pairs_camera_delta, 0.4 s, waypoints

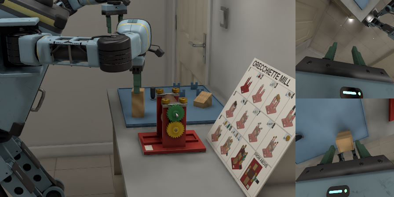R -37 -40 1642, 1 96 29, -6 29 -96, 64. L -154 -320 2109, 1 96 29, -83 17 -53, 47. Base. Camera 543, -1 -96 -28

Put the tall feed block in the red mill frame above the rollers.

R: position x=+0 y=+19 z=+5 rotation rx=+0.1 ry=+0.4 rz=-0.2 | L: position x=+0 y=+0 z=+0 | base forward=+0 left=+0 turn_left=+0.0
